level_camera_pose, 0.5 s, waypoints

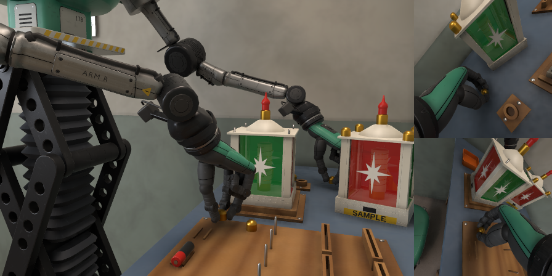R 24 196 542, 0 100 1, 74 -1 67, 9, tips 14 34 124, 24 58 125, 6 59 124, -10 43 56, -22 41 51. L 308 200 801, 1 100 0, -79 1 62, 10, tips 15 -35 124, 24 -59 126, 5 -61 125, -10 -43 56, -22 -42 51. Base. Camera 1028, 0 13 99, 100 0 0
R506549386500600501574499567009t500500500i500500500m500500500r500500500l500500500 L577550450501600500421501562010t500500500i500500500m500500500r500500500l500500500 B500500500

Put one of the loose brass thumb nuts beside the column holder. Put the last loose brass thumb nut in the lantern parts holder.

R506551386500600501574499567000t501509497i499496499m500496498l501499501 L577553450501600500421501562000t500494498i500502498m500505498r500501500l501501500
